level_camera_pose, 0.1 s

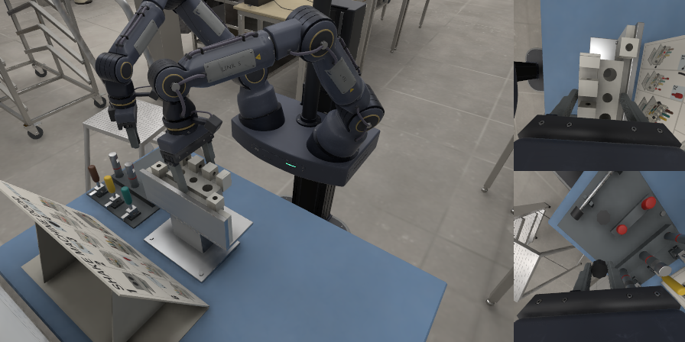R -358 613 842, 0 100 0, 23 0 -97, 29. L -131 526 588, 15 98 -10, -60 1 -80, 80. Base. Camera 710, 0 66 75, 100 0 0
R411653460500600500523500403029 L467632397515598490440501420080 B500500500

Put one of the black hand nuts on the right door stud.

R412653459498600497532498405000 L467629397515598490440501420080
